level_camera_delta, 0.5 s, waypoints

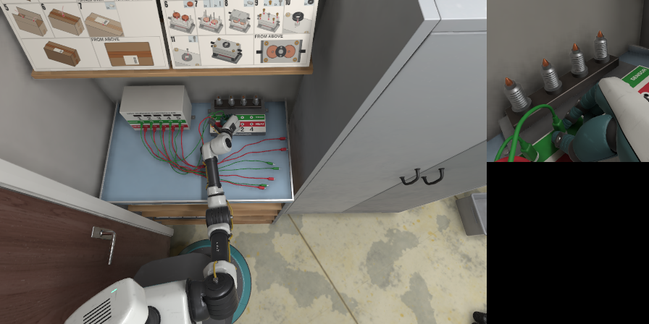R -107 1140 649, -40 65 64, 81 -7 58, 0, tips 20 36 124, 16 57 126, 7 45 63, -10 43 56, -22 41 51. Base. Camera 2094, -1 94 34, 100 1 0

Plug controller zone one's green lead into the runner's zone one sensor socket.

R498478502491500504509t496493500i499507500m500499507r500499505l500498505 B500500500
